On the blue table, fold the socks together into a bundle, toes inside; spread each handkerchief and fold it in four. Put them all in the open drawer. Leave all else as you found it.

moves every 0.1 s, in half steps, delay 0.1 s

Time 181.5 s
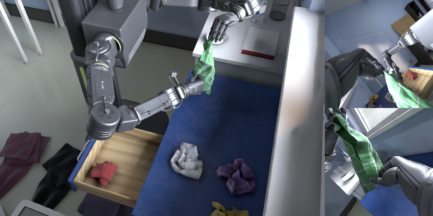C550 R530733489512534593599500487000t512532606i518542605m504540606r489538602l477540592e447696406 L542688497447574458552567553000t510465605i518458605m502457606r489462602l476461592e548705584

hold
R498490492497500498500 L499504506500496500500
R501482479494500499500 L499510509501492498500
R501468463490500496500 L501516517502484497500
R503460453487500494500 L504522521503480495500
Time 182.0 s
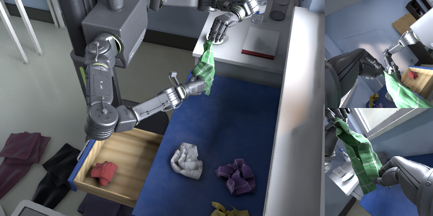C550 R530731487512536593599499487000t512532606i518542605m504540606r489538602l477540592e446696406 L542689497449574457551567555000t510465605i518458605m502457606r489462602l476461592e548705585

R503454445484500492500 L506528525505474496500
R504450444482500491500 L505532526508472495500e489506568
R506450448482500491500 L507536528509468496500
R507450455482502491500 L508538529509466496500
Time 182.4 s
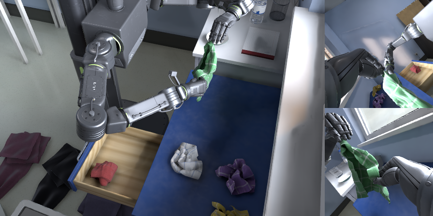C550 R531724478514543589599494487000t512532606i518542605m504540606r489538602l477540592e438697405 L543694501457577453544563564000t510465605i518458605m502457606r489462602l476461592e547707594

R507454462481502493500 L509540527510466499500
R507456466481502493500 L510542525512464500500
R506460471483502494500 L509540524513464501500
R506462475484502492500 L510540522513464501500
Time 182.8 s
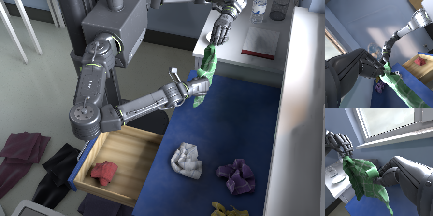C550 R532717471517552584599488488000t512532606i518542605m504540606r489538602l477540592e435695405 L546701505468580450530559575000t511465605i518458605m502458606r489462602l476461592e544708605

R504466482485502493500 L510540522515466502500
R504470486485502493500 L509540520514468504500
R504476490488502497500 L508534517511472505500
R502484497490502496500 L506526513508478502500
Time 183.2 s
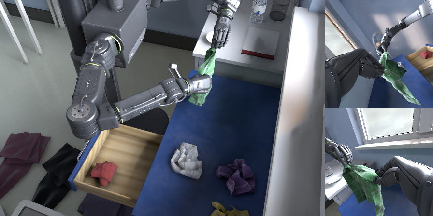C550 R533712468520558579598484488000t512532606i518542605m504540606r489538602l477540592e434693406 L548708508476584451514553584000t511465605i518458605m502458606r489462602l476461592e541707614

R500490500
L500506504503494499500
hold
hold
